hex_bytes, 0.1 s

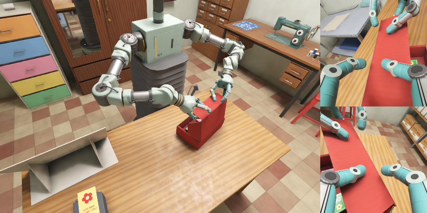R 231 627 585, 87 50 4, -2 10 -99, 30, tips 0 -23 147, 20 12 147, -19 12 146. L 323 627 665, -35 45 -82, -93 -8 35, 30, tips 0 23 147, 20 -11 147, -20 -12 147. Base. Camera 876, 0 71 70, 100 -1 0

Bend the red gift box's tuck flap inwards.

7D47F880E79886A76FCBD8008008008008008008008008007DE80981084482B8D4CEA8008008008008008008067F3805800800800
